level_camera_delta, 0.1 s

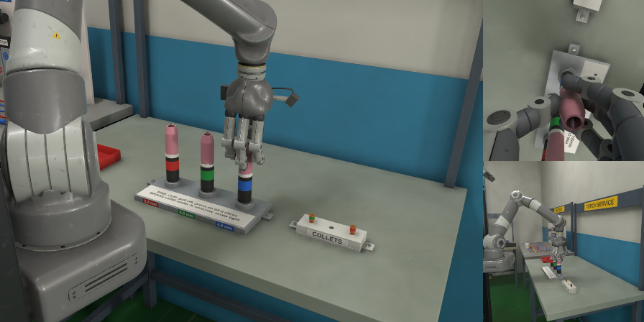R 28 429 982, 0 100 0, -30 0 -95, 23, tips 0 -14 172, 30 6 172, 0 32 180, -30 6 171. Camera 570, 1 41 91, 100 -3 0

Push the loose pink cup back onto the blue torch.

R498505496501500500485t500527486i500500499m500463488r500500500
